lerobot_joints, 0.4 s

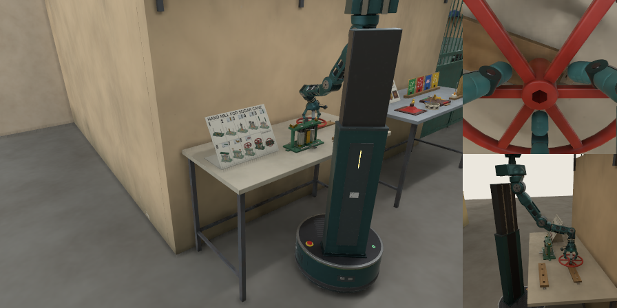R joints -30 27 51 -41 -80 -82, 490 154 59, 0 0 -100, -50 87 0, 60, tips 0 -38 153, 33 19 153, -33 19 153. Torso joints 836. Base. Camera -1695 489 797, 91 10 -41, 10 -99 -3
{"j1.pos": -30.0, "j2.pos": 26.7, "j3.pos": 50.8, "j4.pos": -40.8, "j5.pos": -80.5, "j6.pos": -81.9, "grip.pos": 40, "thumb_x.pos": 0.0, "thumb_y.pos": -38.2, "thumb_z.pos": 152.7, "index_x.pos": 33.2, "index_y.pos": 19.2, "index_z.pos": 152.6, "middle_x.pos": -33.0, "middle_y.pos": 19.0, "middle_z.pos": 152.8, "t1.pos": 835.8, "forward.pos": 0.0, "left.pos": 0.0, "turn_left.pos": 0.0}

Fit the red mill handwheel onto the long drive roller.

{"j1.pos": -29.9, "j2.pos": 26.7, "j3.pos": 50.7, "j4.pos": -40.8, "j5.pos": -80.4, "j6.pos": -81.9, "grip.pos": 27, "thumb_x.pos": 0.0, "thumb_y.pos": -26.8, "thumb_z.pos": 152.6, "index_x.pos": 23.4, "index_y.pos": 13.5, "index_z.pos": 152.6, "middle_x.pos": -22.6, "middle_y.pos": 13.3, "middle_z.pos": 152.8, "t1.pos": 835.8, "forward.pos": 0.1, "left.pos": 0.0, "turn_left.pos": 0.0}
